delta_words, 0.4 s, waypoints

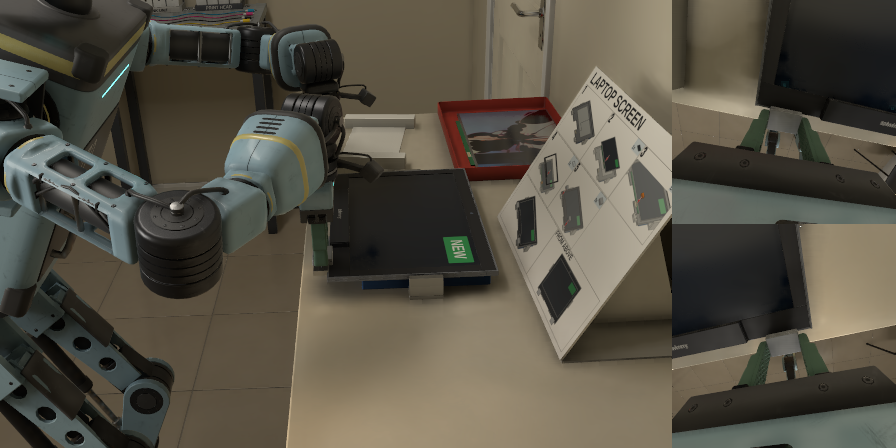R -54 594 1094, 0 100 0, -1 0 -100, 41. L -50 597 1395, 1 100 0, -1 0 -100, 41. Base. Camera 657, -2 45 89, 100 5 0

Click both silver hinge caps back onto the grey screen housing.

R left 1 down 8 close 10 L down 8 away 2 close 10 B500500500
